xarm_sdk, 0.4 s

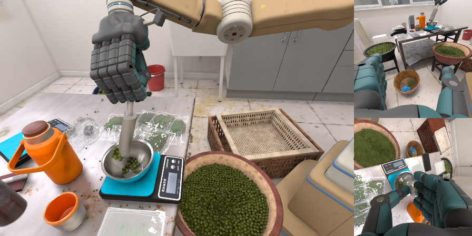R 673 -496 890, 28 47 -84, 78 39 48, 8, tips 0 -22 179, 43 12 183, 14 12 183, -14 12 183, -43 12 183. L 625 355 680, 42 -86 -28, -91 -42 -8, 156, tips 0 97 180, 43 -93 183, 14 -93 183, -14 -93 183, -43 -93 183. Camera 788 -114 1096, -43 -66 -61, -81 58 -6
right.set_servo_cartesian([673.4, -495.9, 889.8, 150.2, -15.0, 125.0])
right.set_gripper_position(44)
right.move_thumb(0.0, -21.7, 178.8)
right.move_index(42.7, 12.3, 182.5)
right.move_middle(14.2, 12.4, 182.6)
right.move_ring(-14.2, 12.3, 182.5)
right.move_little(-42.7, 12.2, 182.5)
left.set_servo_cartesian([625.4, 354.6, 680.0, -165.1, -72.9, -79.7])
left.set_gripper_position(850)
left.move_thumb(0.0, 96.6, 180.2)
left.move_index(42.7, -93.4, 183.4)
left.move_middle(14.2, -93.4, 183.4)
left.move_ring(-14.2, -93.4, 183.4)
left.move_little(-42.7, -93.4, 183.4)

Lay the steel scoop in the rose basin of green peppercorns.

right.set_servo_cartesian([674.9, -497.2, 890.0, 150.2, -16.1, 124.1])
right.set_gripper_position(1)
right.move_thumb(0.0, 0.3, 169.8)
right.move_index(42.7, 3.3, 178.7)
right.move_middle(14.2, 4.3, 179.5)
right.move_ring(-14.2, 0.4, 176.7)
right.move_little(-42.7, 3.3, 178.7)
left.set_servo_cartesian([625.4, 354.5, 680.0, -164.8, -72.9, -79.8])
